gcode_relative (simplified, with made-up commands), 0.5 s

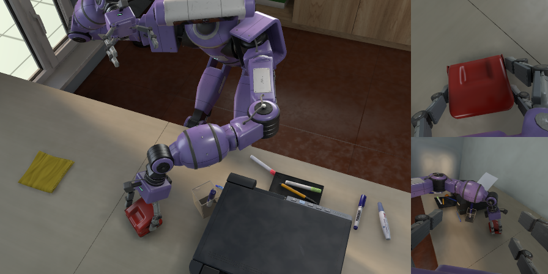R 448 -117 380, 61 74 -27, 78 -62 4, 128. L 817 41 43, 35 -22 -91, -53 -85 0, 104. Camera 1275 546 1211, -55 -30 -78, -40 91 -7

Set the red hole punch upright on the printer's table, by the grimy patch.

T1 G91 G1 X0.0 Y0.1 Z0.0
T2 G91 G1 X-0.1 Y-0.2 Z-14.4 A0.0 B0.0 C0.0 S94.0
